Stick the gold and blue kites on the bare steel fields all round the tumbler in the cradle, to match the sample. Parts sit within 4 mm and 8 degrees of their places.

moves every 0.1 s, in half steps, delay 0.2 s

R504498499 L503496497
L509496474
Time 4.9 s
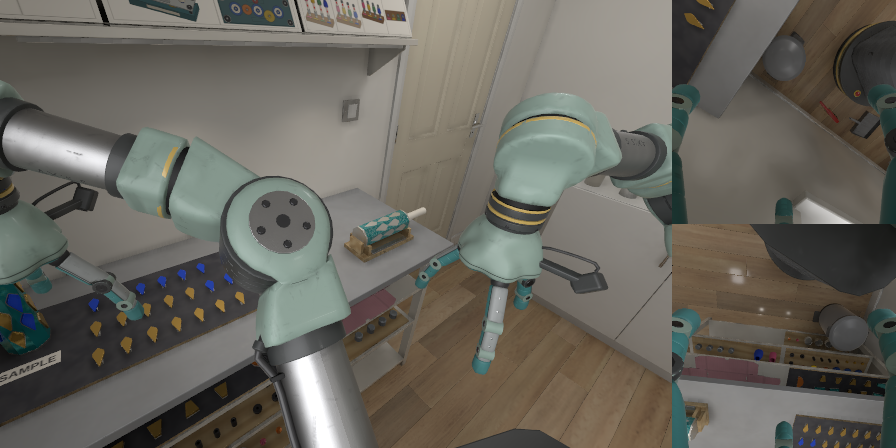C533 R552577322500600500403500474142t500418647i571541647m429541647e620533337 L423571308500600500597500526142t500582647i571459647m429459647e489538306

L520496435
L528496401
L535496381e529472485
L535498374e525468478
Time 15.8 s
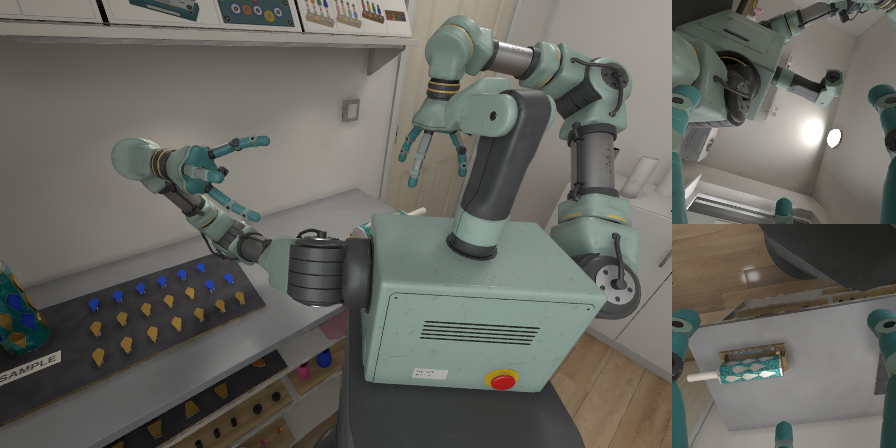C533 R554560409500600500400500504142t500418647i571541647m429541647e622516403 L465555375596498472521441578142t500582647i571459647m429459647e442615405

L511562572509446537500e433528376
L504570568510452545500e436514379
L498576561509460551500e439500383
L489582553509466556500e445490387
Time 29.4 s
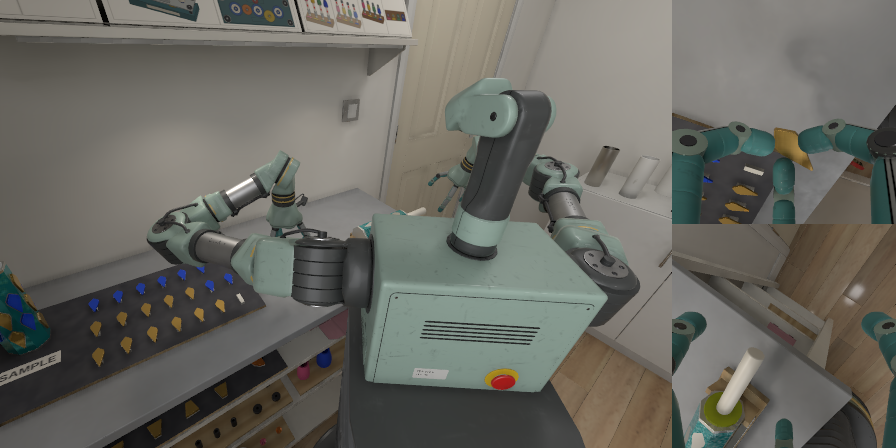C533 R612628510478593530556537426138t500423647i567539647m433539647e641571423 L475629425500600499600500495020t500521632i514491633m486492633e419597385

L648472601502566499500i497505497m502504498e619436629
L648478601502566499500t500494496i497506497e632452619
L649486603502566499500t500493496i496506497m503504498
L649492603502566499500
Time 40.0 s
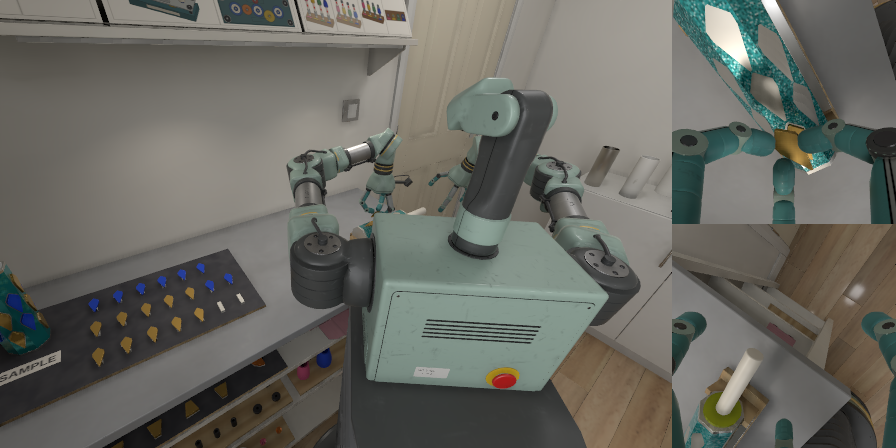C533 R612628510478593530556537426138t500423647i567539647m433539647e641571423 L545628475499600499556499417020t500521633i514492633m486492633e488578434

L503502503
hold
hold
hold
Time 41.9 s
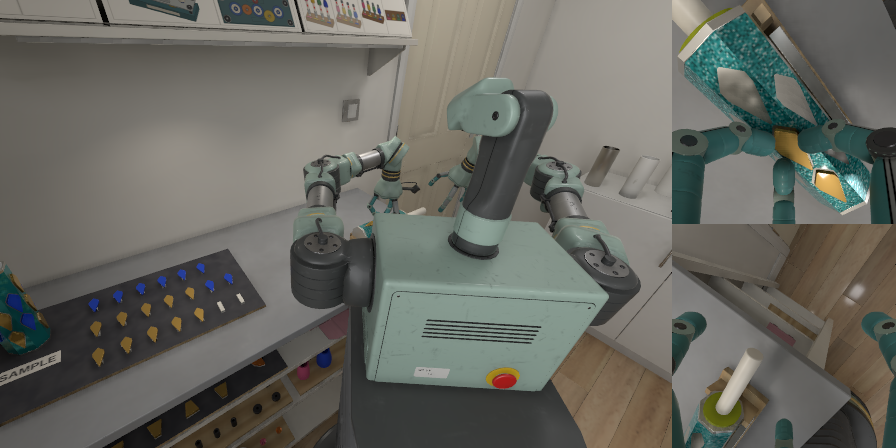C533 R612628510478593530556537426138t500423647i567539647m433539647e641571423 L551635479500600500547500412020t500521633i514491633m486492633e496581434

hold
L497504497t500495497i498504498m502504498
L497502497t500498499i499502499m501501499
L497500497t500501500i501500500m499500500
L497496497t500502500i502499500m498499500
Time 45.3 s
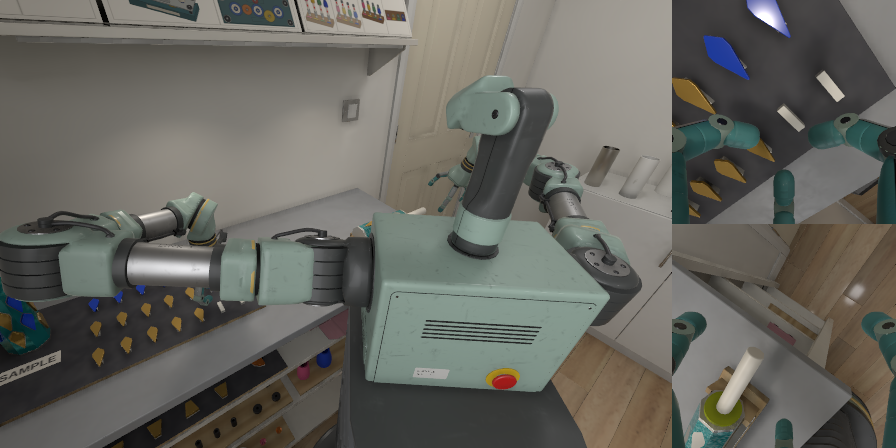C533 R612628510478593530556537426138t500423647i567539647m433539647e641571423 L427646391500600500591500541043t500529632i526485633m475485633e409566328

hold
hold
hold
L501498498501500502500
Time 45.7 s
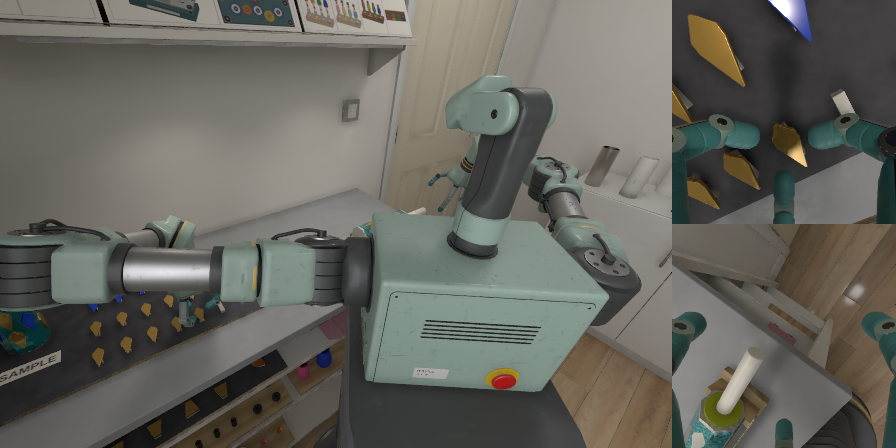C533 R612628510478593530556537426138t500423647i567539647m433539647e641571423 L419655385501600500584499554043t500529632i526485633m475485633e410564322

hold
hold
hold
hold
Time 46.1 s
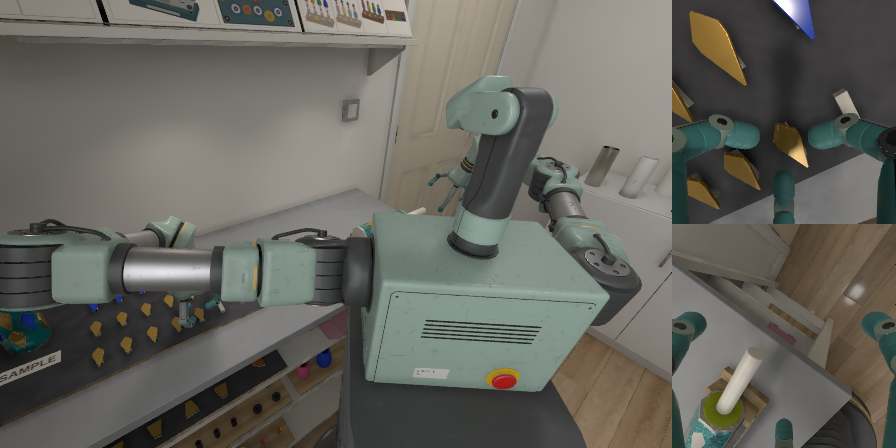C533 R612628510478593530556537426138t500423647i567539647m433539647e641571423 L419655385500600500584500554043t500529632i526485633m475485633e410564322

hold
L506496500
hold
hold
L504496499
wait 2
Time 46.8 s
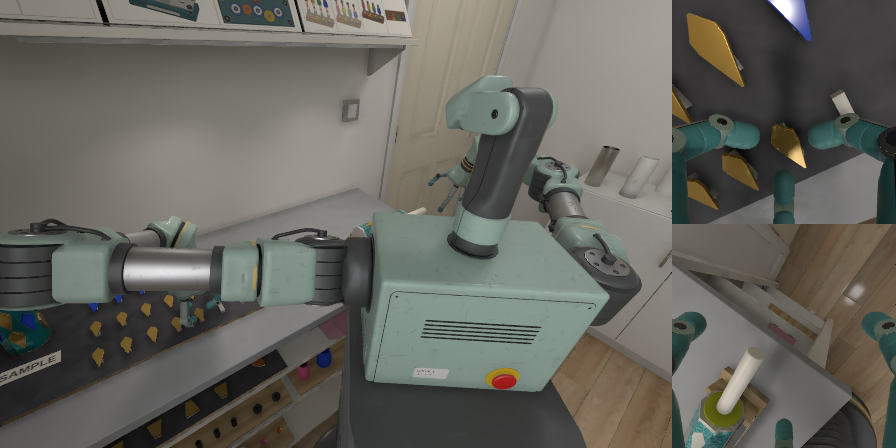C533 R612628510478593530556537426138t500423647i567539647m433539647e641571423 L419655385500600500584500554043t500529632i526485633m475485633e410564322

L501502498t500497500i499501500m501501500
L501508498t500494500i496503500m504502500
Lt500494500
Li496502500m504502500
Lt500497500i495502500m504503500
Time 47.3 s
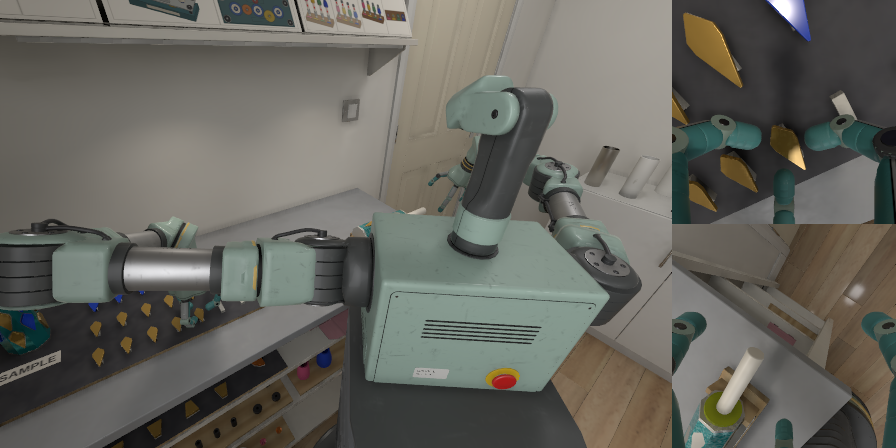C533 R612628510478593530556537426138t500423647i567539647m433539647e641571423 L420656385500600500584500554037t500525632i524487633m477487633e410565323

Li495502500m504503500
Lt500497500i496502500m504503500
Lt500497500i496503500m505502500
Lt500497500i496503500m505502500
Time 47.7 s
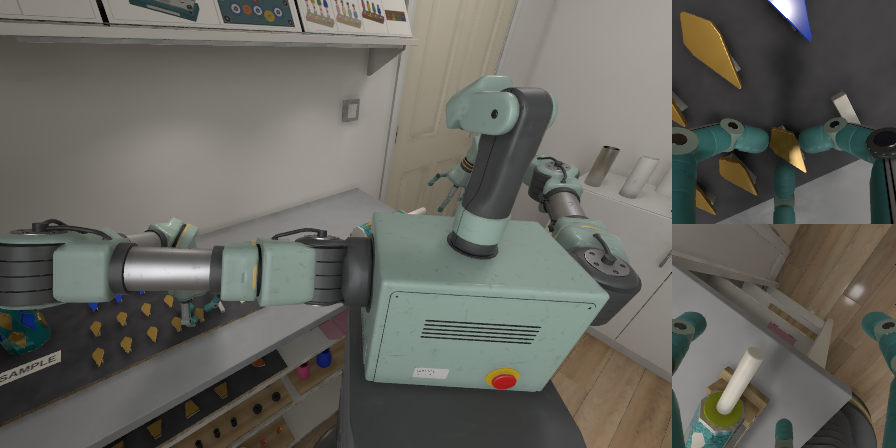C533 R612628510478593530556537426138t500423647i567539647m433539647e641571423 L420657385500600500584500554027t500522633i518489633m481490633e410565323

Lt500496500i496503500m500500499
Lt500496500i500500499m499500499
Lt500500499i497502498m503502498
Lt500498498i494504496m506504497
Lt500497497i492505495m508506496
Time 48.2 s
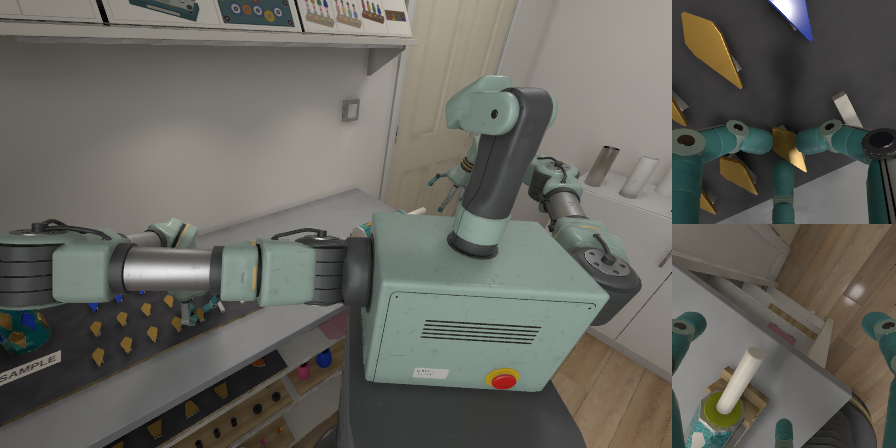C533 R612628510478593530556537426138t500423647i567539647m433539647e641571423 L419656385500600500584500554022t500518633i516490634m484490633e410565323

Li494505496m506504497
Lt500494496
L504486501500502500500t500496497i498503498m501502499
L510464505500506500500i498504498m500503500
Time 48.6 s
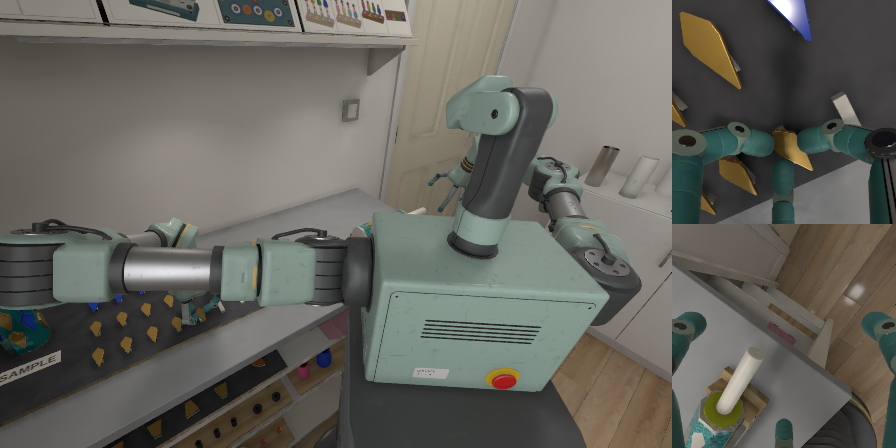C533 R612628510478593530556537426138t500423647i567539647m433539647e641571423 L420657385500600500584500554020t500520633i514491632m487491632e410565323

L531438518500514500500t500495497
L560418538500524500500
L591412560500534500500e487522560
L614418578500540500500
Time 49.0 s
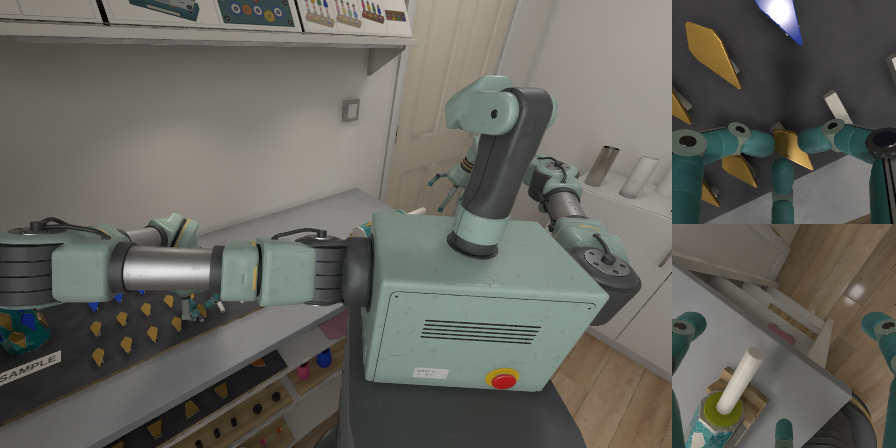C533 R612628510478593530556537426138t500423647i567539647m433539647e641571423 L421652386500600500586500552020t500521633i514491632m487491632e410564323

L627430589500544500500t500494496i498505498m502504498
L635440593500546500500i498506497m503504497
L637450594500546500500t500493496i497506497
L642458595500546500500
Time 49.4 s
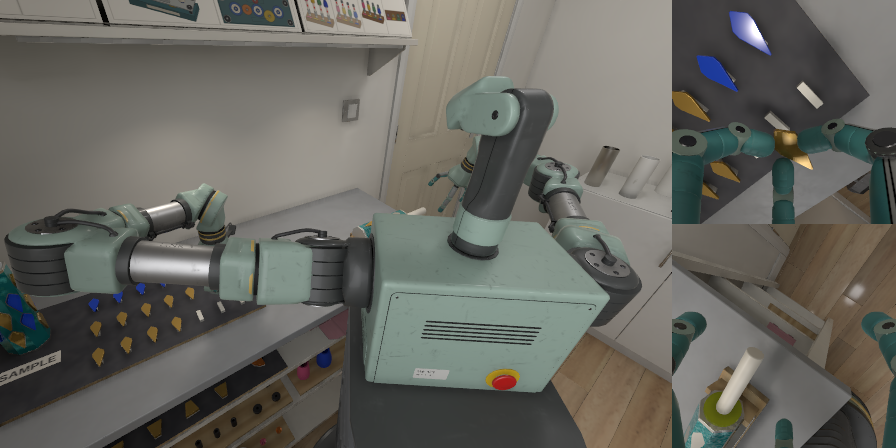C533 R612628510478593530556537426138t500423647i567539647m433539647e641571423 L437639398500600500594500533020t500521633i514491632m486491633e408568335

L644462594500544500500
L644466596500544500500m502504498
L645468598500544500500t500495496i499504498m500503499
L645472598500546500500
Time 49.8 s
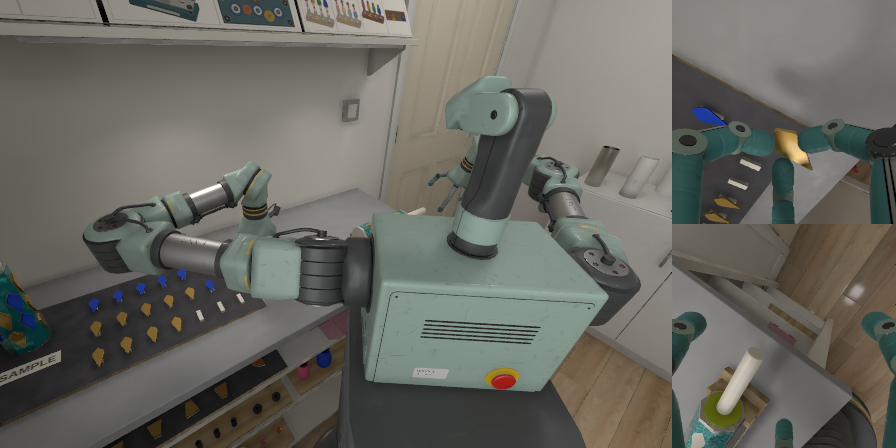C533 R612628510478593530556537426138t500423647i567539647m433539647e641571423 L459633414500600500600500507020t500521633i514492632m487491632e410584365

L647476597500546500500
L647480597500546500500e618478652
L645482598502546499500e622470634
L643484599502544499500e629466620
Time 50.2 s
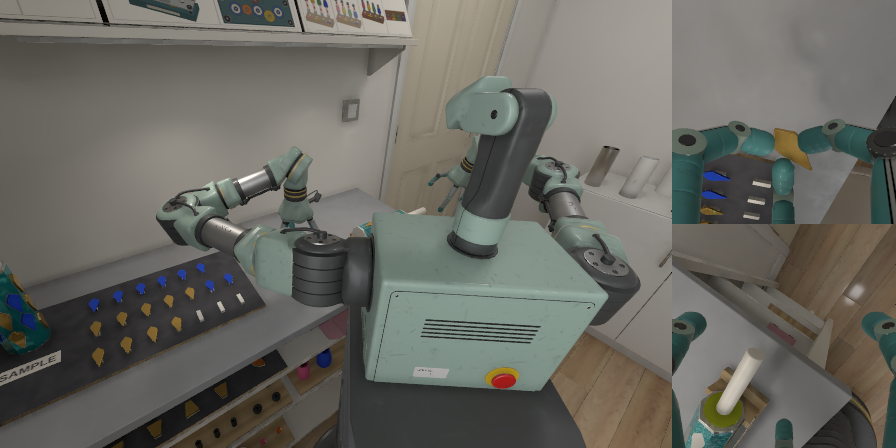C533 R612628510478593530556537426138t500423647i567539647m433539647e641571423 L482628431500600499598500482020t500521632i515492632m486491632e424589396

L643484599502544499500t500494497i498504498m501504499
L645490598502544499500t500493496i497505497
L645492598502546499500i496505497m502505498
L645494600502546499500
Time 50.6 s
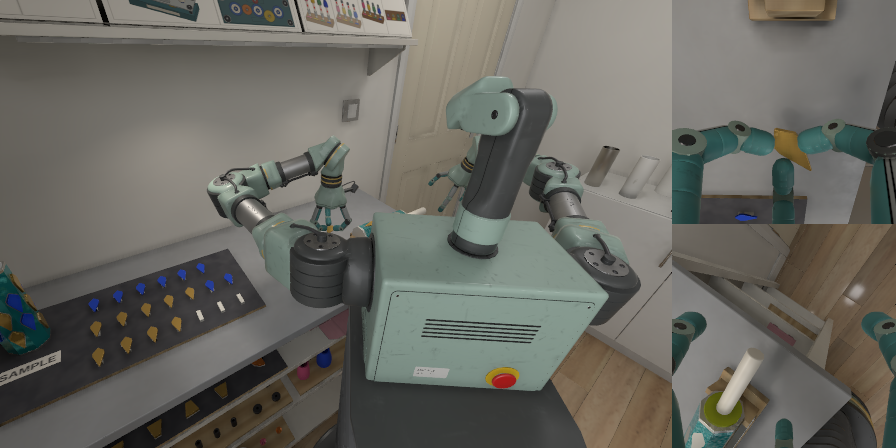C533 R612628510478593530556537426138t500423647i567539647m433539647e641571423 L505626447500600499591500458020t500521632i515492632m486491632e444584417

L643496599502546499500i497505497e663480561
L643500599502546499500
L637506594501544498500
L628508591503542497500
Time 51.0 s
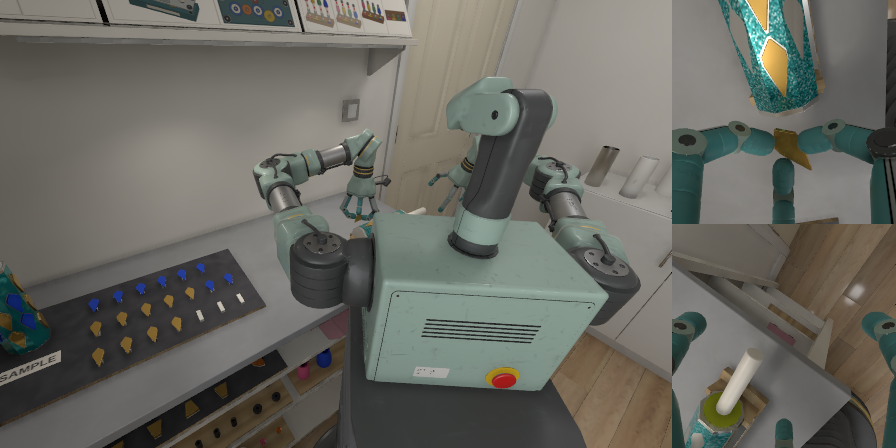C533 R612628510478593530556537426138t500423647i567539647m433539647e641571423 L528625464499600499577500436020t500521632i515492632m486491633e469579429

L617512581503538497500
L598518568504532499500
L580524557502528499500
L559526543502522499500
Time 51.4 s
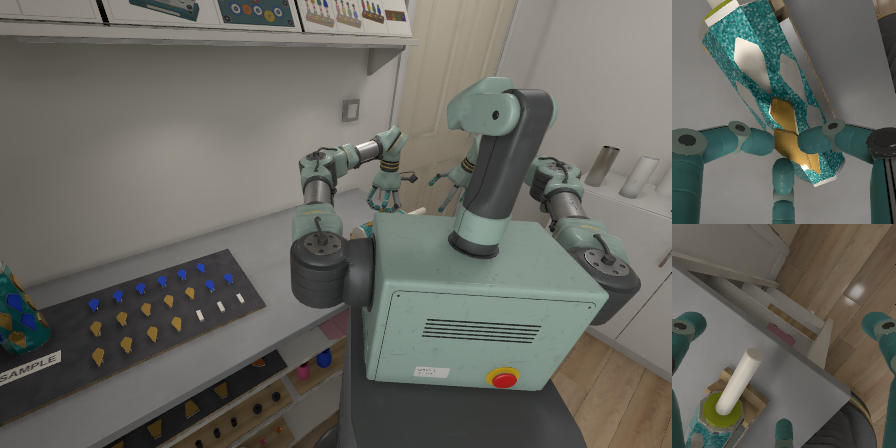C533 R612628510478593530556537426138t500423647i567539647m433539647e642571423 L550627479500600499560499420020t500521632i515492632m486491633e496576434

L535518525
L514510510
Lt500494496i498504498m501504498
L497500497502502499500t500495497
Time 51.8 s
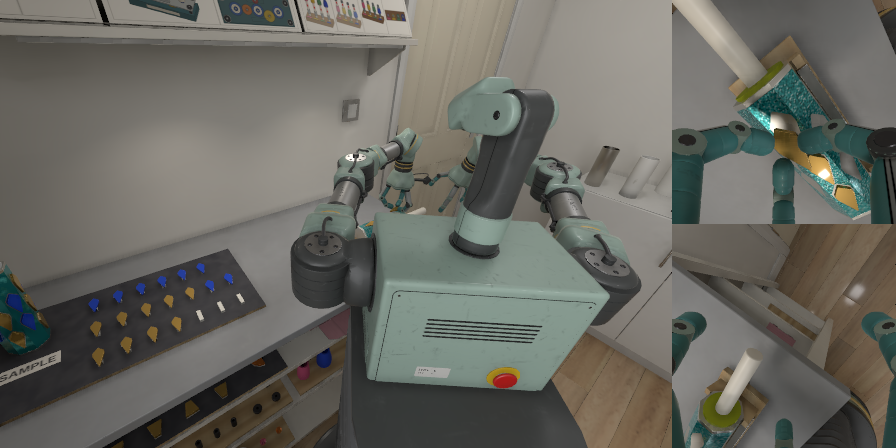C533 R613628510477593530556537426138t500423647i567539647m433539647e642571423 L562630488499600499549499413020t500521632i515492632m486491633e519575432

hold
hold
L495512491502496499500
L494524487501494498500
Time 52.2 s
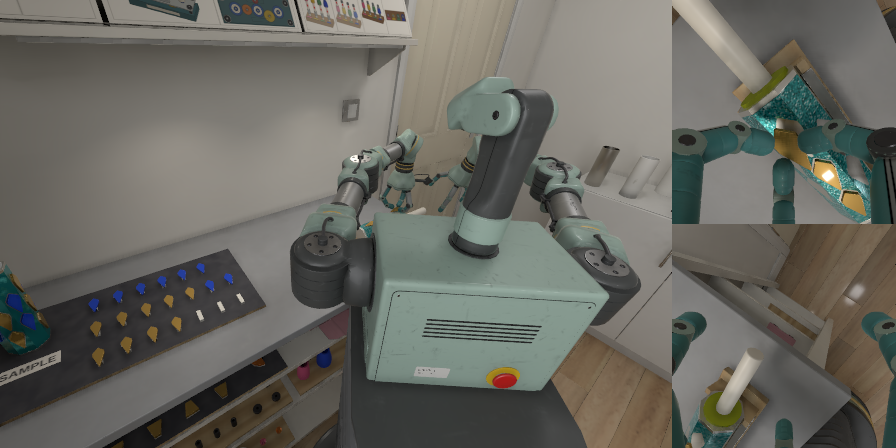C533 R612628510478593530556537426138t500423647i567539647m433539647e642571423 L562631489500600500547500412020t500521632i515492632m486492633e520575432

L492530488
L493528492499496498500
L496518493
hold
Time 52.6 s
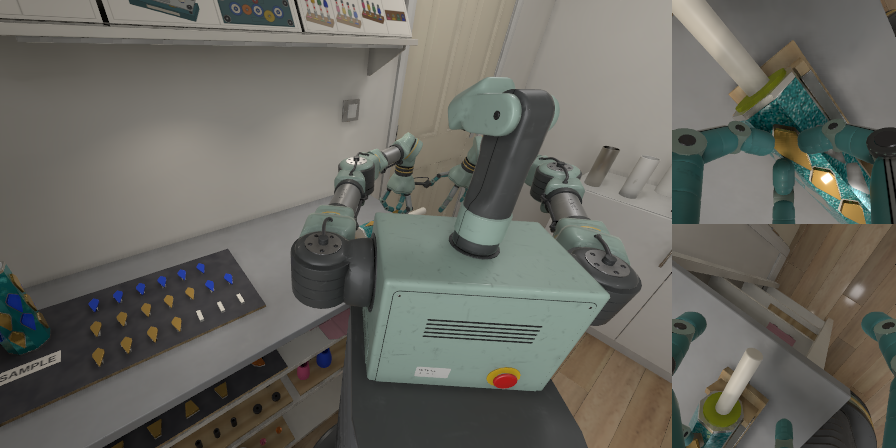C533 R612628510477593530556537426138t500423647i567539647m433539647e642571423 L562634488500600500549500413021t500521632i515492632m486492633e517578432

hold
Lt500494497i497505497m502505498
Li496505497m503505497
Lm503505498
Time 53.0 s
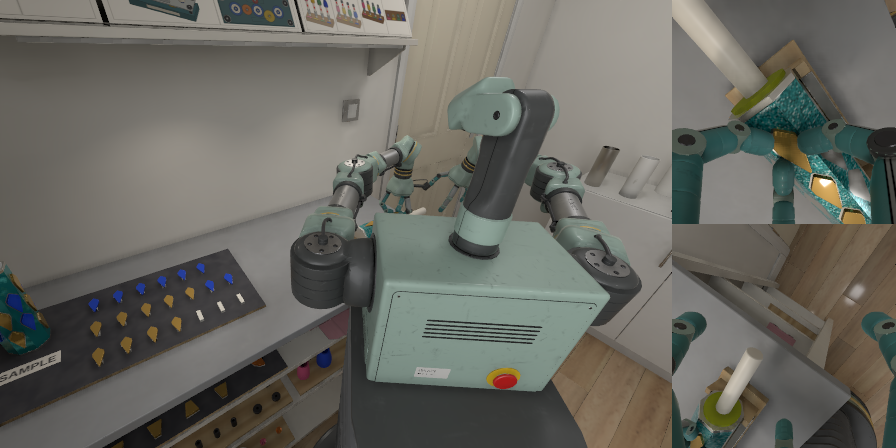C533 R613628510477593530556537426138t500423647i567539647m433539647e642571423 L562636488501600500550500413021t500520631i515491632m486491632e517579432

Lt500497499i498503499m502503499
L496502495t500500501i499500500m500500501
L496500495t500502500i501499500m499499500
L496498495t500503500i503499500m497499500
L496492495t500505500i504498500m496498500
L496482495t500508500i510495500m490494500
R480492483499500498500 L487472491500498500500t500506501i510494500m489494500
R451484463494500495500 L469466482500494500500i507496500m493496500
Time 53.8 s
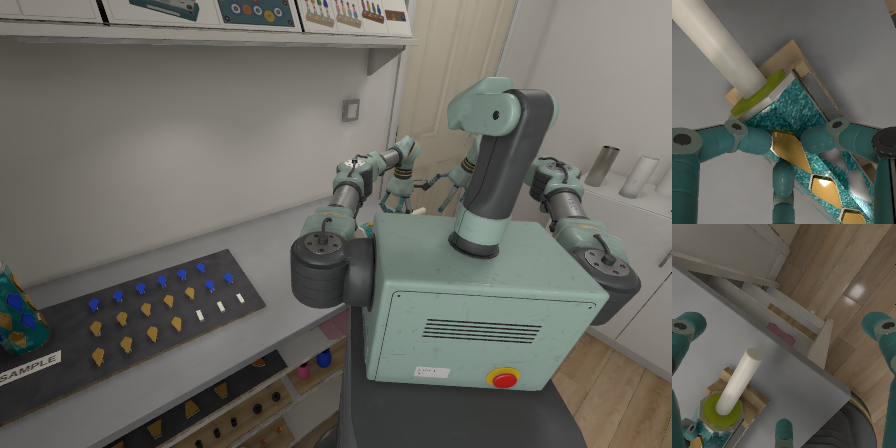C533 R612628510477593530556537426138t500423647i567539647m433539647e641571423 L562636488500600500550500413028t500524631i518490632m483490632e517579432

R420478445489500493500 L443466469500486500500i503498500e416498511
R399478437484500488500e464462507 L415470455500476500500e380506511
R387482432481500487500 L393476445500466500500
R378486429478500484500 L373482434500458500500
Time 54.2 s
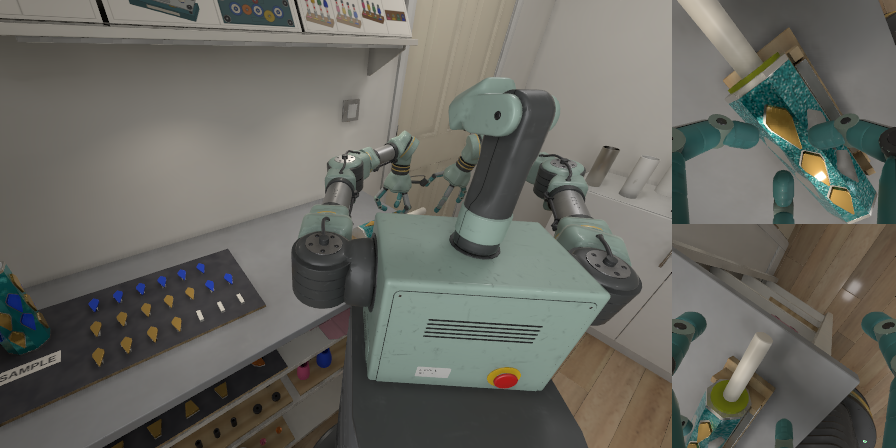C533 R605626505480594527557534425138t500423647i567539647m433539647e642569422 L557631485500600500554500416044t500530632i526485632m475485632e510577434

R370492423478500484500 L358490426500452500500
R365498420476500482500 L348496421498450501500e331526468
R362500419476500482500 L343498418498448501500e333532453
R362510419475500480500 L341502417498448501500
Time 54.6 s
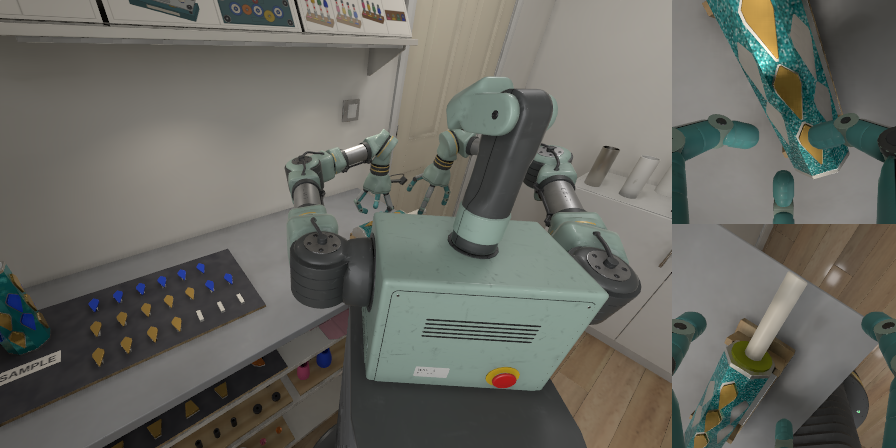C533 R585624493488598516559520422138t500423647i567539647m433539647e634562424 L537629475500600501572501430044t500530632i526485632m475485632e484579433

R365516422476500482500 L341504417498446501500
R378534430478500484500 L343508416498446501500
R400544441479498486500 L353510422498450501500
R435536459 L395506442498464501500
